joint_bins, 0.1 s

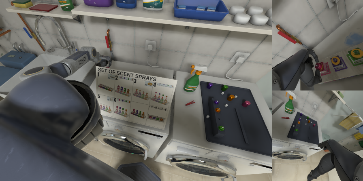R joints 96 49 -58 131 61 -101 10, 344 -341 255, 0 0 -100, 100 0 0, 96, tips 15 -12 123, 21 106 124, 4 106 125, -13 107 122, -28 104 102. L joints 82 73 -96 53 85 -39 -8, 480 641 80, 0 0 -100, -93 -37 0, 13, tips 12 -28 106, 23 -67 109, 7 -45 69, -10 -42 62, -22 -41 56. Torso joints 673. Base. Head 39 52. Camera 91 48 677, 48 39 -79, 63 -78 0

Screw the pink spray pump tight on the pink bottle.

128 128 128 128 128 128 128 255 128 128 128 128 128 128 128 128 128 128 128 128 128 128 128 128 128 128 128 128 128 128 28 128 126 128 128 130 128 128 128 128 128 128 128 128 128 128 128 128 128 128 128 128
